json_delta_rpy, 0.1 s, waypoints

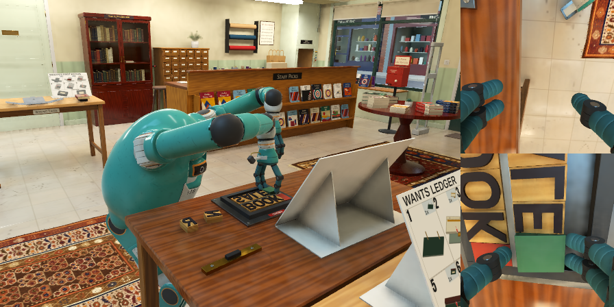R 456 -47 42, 16 -10 -98, -80 57 -19, 54, tips 0 -35 145, 12 36 147, -12 36 147. L 402 192 96, 0 -1 -100, -81 59 -1, 70, tips 0 44 146, 12 -43 146, -12 -43 146. Base. Camera 675 -1169 529, -30 90 -30, 95 32 2

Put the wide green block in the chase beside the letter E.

{"right": {"position": {"x": 0.7, "y": 0.3, "z": 5.4}, "rotation": {"roll": 0.4, "pitch": 0.3, "yaw": 0.1}, "grip": 0.48, "thumb": {"thumb_x": 0.0, "thumb_y": -4.2, "thumb_z": 0.0}, "index": {"index_x": 0.0, "index_y": 3.3, "index_z": 0.0}, "middle": {"middle_x": 0.0, "middle_y": 3.8, "middle_z": 0.0}}, "left": {"position": {"x": 0.9, "y": -0.3, "z": 0.2}, "rotation": {"roll": -0.2, "pitch": -0.1, "yaw": 0.0}, "grip": 0.56, "thumb": {"thumb_x": 0.0, "thumb_y": 0.1, "thumb_z": 0.0}, "index": {"index_x": 0.0, "index_y": -0.3, "index_z": 0.0}, "middle": {"middle_x": 0.0, "middle_y": -0.8, "middle_z": 0.0}}, "base": {"forward": 0.1, "left": -0.5, "turn_left": 0.0}}
